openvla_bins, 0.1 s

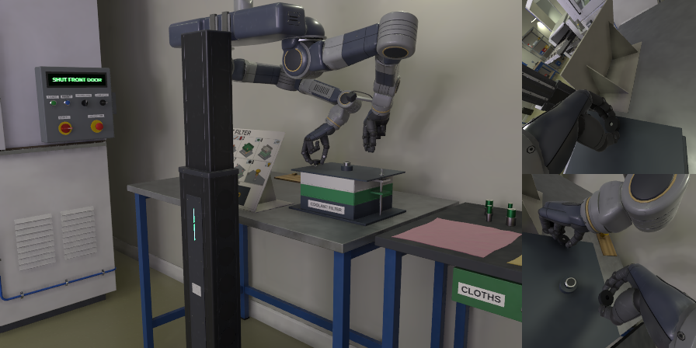R 365 -88 1600, 1 99 17, -2 -17 99, 23, tips 15 26 124, 24 64 126, 6 64 125, -10 43 56, -22 42 51. L 194 -48 1709, 0 99 17, 99 2 -12, 23, tips 15 -25 124, 24 -64 125, 6 -61 125, -10 -43 56, -22 -42 51. Base. Camera 1270, -1 -99 -17

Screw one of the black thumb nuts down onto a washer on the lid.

128 128 128 128 128 128 22 128 128 128 128 128 128 128 128 128 128 128 128 128 128 128 128 128 128 128 128 128 71 128 129 128 128 127 128 128 127 128 128 128 128 128 128 128 128 128 128
